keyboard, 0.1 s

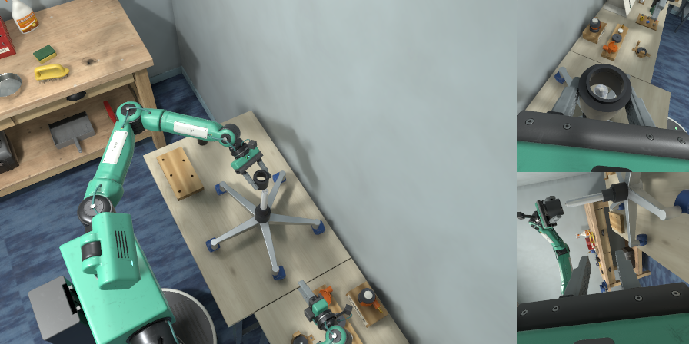R 208 1500 408, -48 26 84, 12 97 -23, 36. L 66 1424 783, 59 56 -58, -71 0 -71, 58. Base. Camera 1781, 3 87 50, 100 -4 0

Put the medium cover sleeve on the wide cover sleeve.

L> d4 f3 s6 x5
